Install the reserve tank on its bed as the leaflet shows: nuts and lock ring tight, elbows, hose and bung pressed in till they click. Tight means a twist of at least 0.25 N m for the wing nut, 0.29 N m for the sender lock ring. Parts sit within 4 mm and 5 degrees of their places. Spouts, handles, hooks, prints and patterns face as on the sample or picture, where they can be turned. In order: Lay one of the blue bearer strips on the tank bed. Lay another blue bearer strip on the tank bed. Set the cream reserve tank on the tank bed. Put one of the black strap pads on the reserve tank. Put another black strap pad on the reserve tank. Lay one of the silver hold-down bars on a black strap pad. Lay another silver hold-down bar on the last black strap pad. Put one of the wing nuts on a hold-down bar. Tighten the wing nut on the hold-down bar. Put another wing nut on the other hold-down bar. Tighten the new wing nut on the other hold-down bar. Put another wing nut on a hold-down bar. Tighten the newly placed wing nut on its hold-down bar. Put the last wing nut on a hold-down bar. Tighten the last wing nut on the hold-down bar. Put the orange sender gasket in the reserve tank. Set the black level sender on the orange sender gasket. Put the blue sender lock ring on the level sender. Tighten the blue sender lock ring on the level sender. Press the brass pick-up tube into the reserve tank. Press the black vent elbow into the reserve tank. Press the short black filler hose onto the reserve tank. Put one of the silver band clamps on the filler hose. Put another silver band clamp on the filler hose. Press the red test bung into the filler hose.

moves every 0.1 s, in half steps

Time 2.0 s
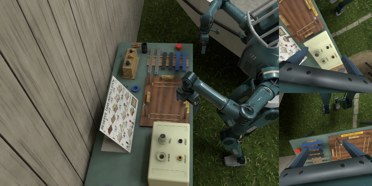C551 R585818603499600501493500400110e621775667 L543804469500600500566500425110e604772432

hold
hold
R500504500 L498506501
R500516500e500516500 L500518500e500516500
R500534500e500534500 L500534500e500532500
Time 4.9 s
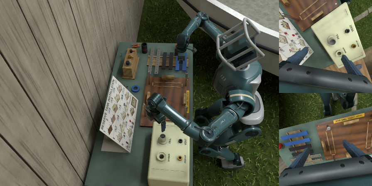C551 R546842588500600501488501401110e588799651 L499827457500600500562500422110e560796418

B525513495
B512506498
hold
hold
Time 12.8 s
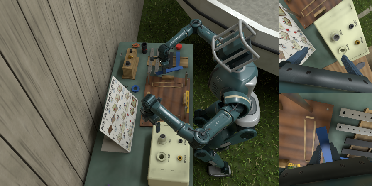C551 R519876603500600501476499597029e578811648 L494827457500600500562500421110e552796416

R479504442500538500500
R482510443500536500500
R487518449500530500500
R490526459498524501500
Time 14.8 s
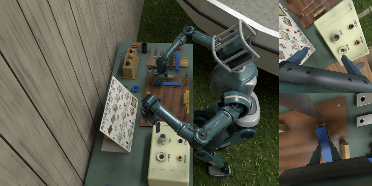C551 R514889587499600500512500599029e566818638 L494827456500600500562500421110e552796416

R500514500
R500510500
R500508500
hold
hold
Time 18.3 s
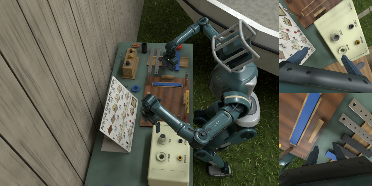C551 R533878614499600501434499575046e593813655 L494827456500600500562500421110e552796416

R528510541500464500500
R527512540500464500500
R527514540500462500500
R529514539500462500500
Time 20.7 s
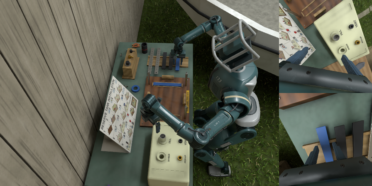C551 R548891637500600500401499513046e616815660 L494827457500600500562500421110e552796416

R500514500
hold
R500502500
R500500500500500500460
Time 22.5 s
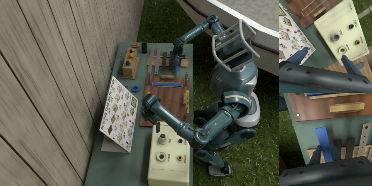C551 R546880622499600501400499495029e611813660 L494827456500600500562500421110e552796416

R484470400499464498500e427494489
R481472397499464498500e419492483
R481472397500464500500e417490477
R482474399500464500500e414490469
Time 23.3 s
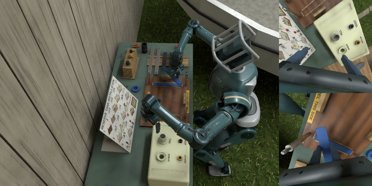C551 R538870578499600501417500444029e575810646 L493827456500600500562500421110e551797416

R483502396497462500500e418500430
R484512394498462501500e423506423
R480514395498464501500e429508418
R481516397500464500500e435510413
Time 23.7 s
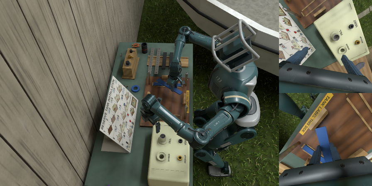C551 R534873556500600500436500423029e558810629 L494827456500600500562500421110e552796416

R483516396500462500500e442506406
R483514396498462501500e450510407
R481514397498462501500e460512406
R481518397498464501500
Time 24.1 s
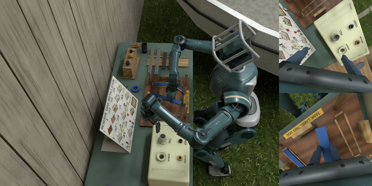C551 R530876533500600501460500408029e547812608 L494827457500600500562500421110e552796416

R484524400498464501500
R485526412498468501500
R486524429500474503500
R490520449501482502500
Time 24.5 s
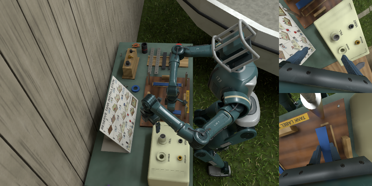C551 R527882515499600501481500402029e543816589 L494827456500600500562500421110e552796416

R494516467500488500500
hold
hold
R500500500
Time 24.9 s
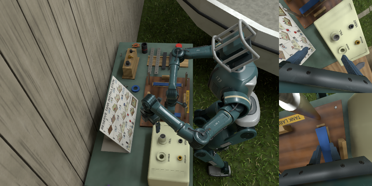C551 R526883513500600500485500401029e543818585 L494827457500600500562500421110e552796416

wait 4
R500502500
R498508501500498500500
R498516501500496500500
R500522500500496500500
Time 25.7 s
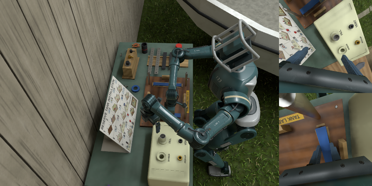C551 R526885513500600500486500401029e543819585 L494827456500600500562500421110e552796416

R500524500
R500522500
R500518500
R500514500
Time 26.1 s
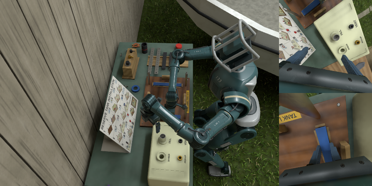C551 R526890513500600500487500401029e543821584 L494827456500600500562500421110e552796416

R500510500
R500506500
hold
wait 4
R500504500500500500510
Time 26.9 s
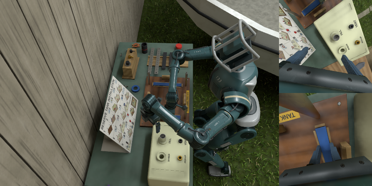C551 R526891513500600501487501401029e543822584 L494827457500600500562500421110e552796416

hold
hold
R501504504500500500500
R501496504 L506506501
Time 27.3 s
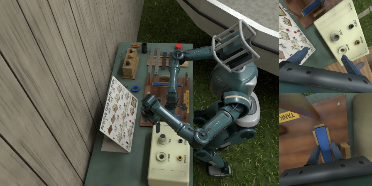C551 R526891512499600500487500401038e543822584 L494827456500600500562500421110e552796416

R500484503 L514518499500502500500
R500464503 L527536496500506500460
R501442507500502500500 L542554495500508500500
R499430521500504500500 L551566493500510500500
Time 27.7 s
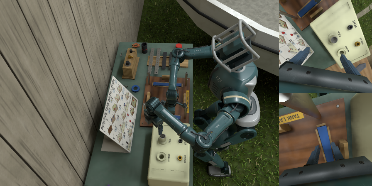C551 R526884513499600500487500401039e543818585 L499834456500600499559499419097e555800411

R500430541500508500500 L553572493500510500500
R500438564500514500500 L546562494500508500500
R501450584500518500500 L535544495
R501460600502520499500 L522524498502502499500
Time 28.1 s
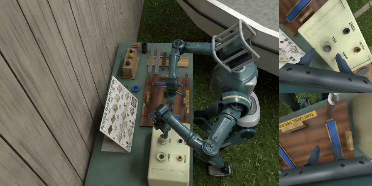C551 R526870526499600500478500403039e544810599 L509847454499600499554500416070e563805405

R502464604502522499500 L507510499
R502464604500522500500
R500464605500522500500
R500466605500522497500
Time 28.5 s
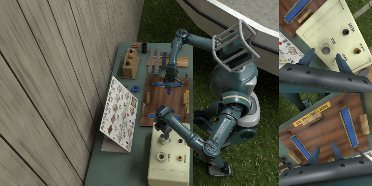C551 R527862549498600500462499407039e552806619 L510849454500600500554500416070e564806404

R502466604500522497500
R502466604502522499500
R500464605503522500500e562484571
R500464605500522500500e567482564
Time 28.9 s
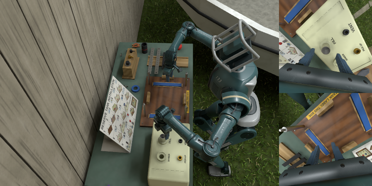C551 R527855571499600500447500415039e564804636 L510849454500600500554500416070e564806404

R502466604500522500500
R502466604502522499500
R500464605502522499500
R500464605500522500500
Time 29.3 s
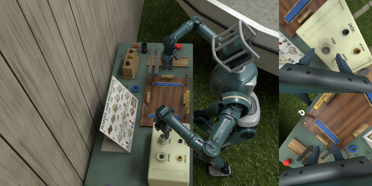C551 R527847594500600500434500425039e579802648 L510849454500600500554500416070e564806404

R500464605500522500500
R500464605503522500500
R503466606503522500500e548494521
R502466604502522499500e542494517
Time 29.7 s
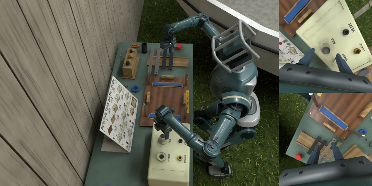C551 R528839616499600500423500437039e591802654 L510849454500600500554500416070e564806404

R500466605500522500500e533496512
R500466605500522500500e532498510
R503464606502522499500
R502466598503520500500
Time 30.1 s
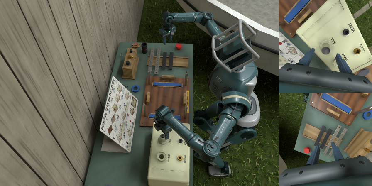C551 R528832639500600499413500450039e597801656 L510849454500600500554500416070e564806404

R501472587503518500500
R498478568502514499500
R499484547500510500500
R499490524501506502500
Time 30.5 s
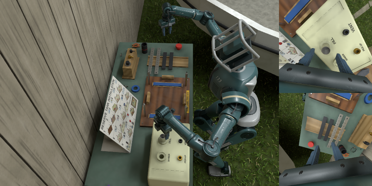C551 R529827654500600499408500460039e598801656 L510849454500600500554500416070e564806404

R500496510
hold
hold
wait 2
L500506500
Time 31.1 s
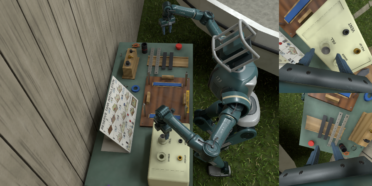C551 R529826655499600500408500461039e598801656 L510849454500600500554500416070e564806404

L502514499
L500524497
L499530498
L499534498
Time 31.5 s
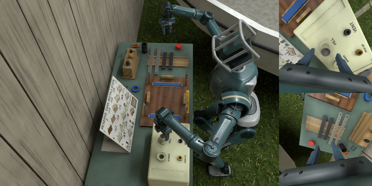C551 R529826655499600500408500461039e598801656 L510853454500600500554500416070e564807404

L500536500
L502536499
L500534500
L500530500
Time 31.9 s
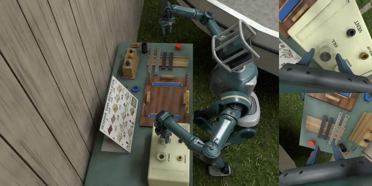C551 R529826655499600500408500461039e598801656 L510861454500600500554500416070e565809403

L500524500
L500516500
L500510500
hold
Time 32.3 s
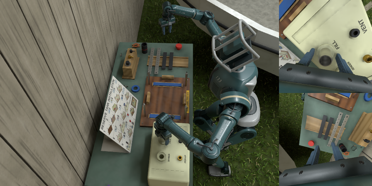C551 R529826655499600500408500461039e598801656 L510865454500600500554500416070e565810403

hold
L500500500500500500460
L500500500500500500460
L500500500500500500460
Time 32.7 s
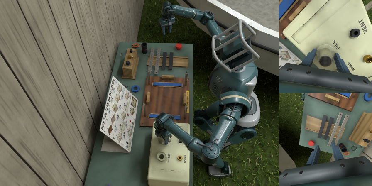C551 R529826655499600500408500461039e598801656 L510865454500600500554500416056e565810403

L500500500500500500460
L500500500500500500460
L500500500500500500462
hold
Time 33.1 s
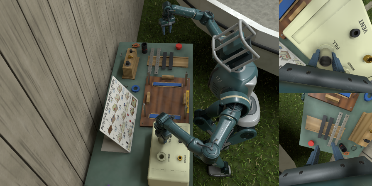C551 R529826655499600500408500461039e598801656 L510865454500600500554500416038e565810403

hold
L500490500
L500480500
L500460503
L501438504498500501500e497478503
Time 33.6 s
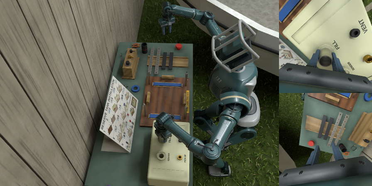C551 R528826655500600500408500461039e598801656 L510861454499600503554503416038e565810403

L501416507492498499500e486472508
L501410514e477470516
L502416524e472474520
L501422530496502498500e475472520
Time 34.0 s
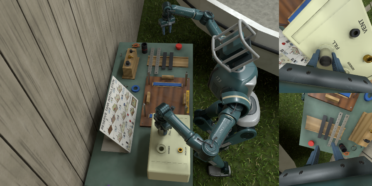C551 R528826655500600500408500461039e598800656 L510845458499600501555501416038e563805405

L502424532e473466524
L502424532
L501422533
L501424533
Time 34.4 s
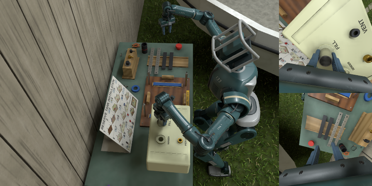C551 R528826655500600500408500461039e598801656 L509830465499600501555502416038e557799410

L504426533e477458532
L505428535e482448532
L503434539e486440537
L502446547e489436540
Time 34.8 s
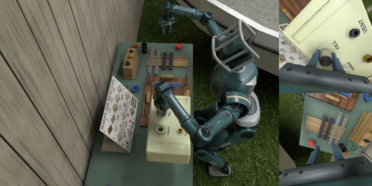C551 R528827655500600500408500461039e598801656 L510818473499600502555502416038e554790416

L501462556e487442544
L503474564e479458548
L504486569e473472553
L502492573e471476557
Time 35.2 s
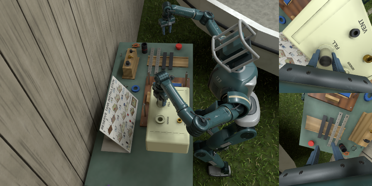C551 R528827655500600500408500461039e598801656 L510815487498600502555502416038e550781425

L503494574e471480559
L505494573493502495500e471480562
L505492573e473482565
L503494574e476484566
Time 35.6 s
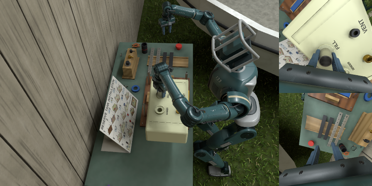C551 R528827655500600500408500461039e598801656 L510815504499600502554502416038e544778436

L503494574e478484569
L503494574e481486569
L505494573e484488572
L505494573e488490574
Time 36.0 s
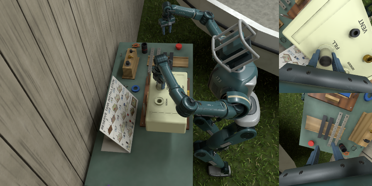C551 R528827655500600500408500461039e598800656 L510816520499600502554502416038e540776450

L504494572e491492574
L504494572e495492576
L503494574e498496577
L505494573e500496582
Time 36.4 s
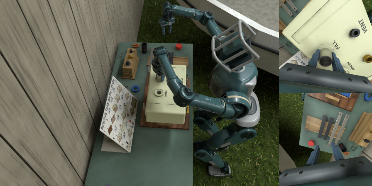C551 R528827655500600500408500461039e598801656 L510817536499600502554502416038e538775465

L505494573e504498582
L504494572e510500582
L504494572e512504585
L504494569e517508584
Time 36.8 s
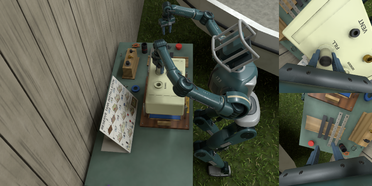C551 R528827655500600500408500461039e598801656 L510817552499600501554502416038e538776481

L505492563e520508582
L504492553e522508572
L503492536e520506556
L504494520e517506540
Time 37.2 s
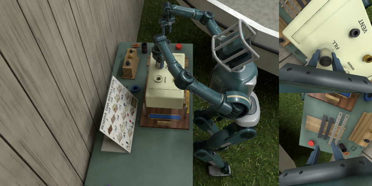C551 R528827655500600500408500461039e598800656 L510818563498600502554502416038e541778495

L502492506e513504526
Le508502517
L505490496492500496500
L505490496491500495500
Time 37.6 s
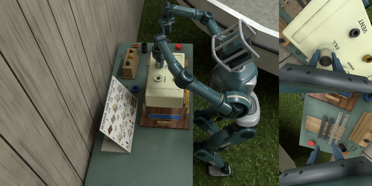C551 R528827655500600500408500461039e598800656 L510818564499600501554501416038e542778497

hold
hold
hold
L503490495493500495500
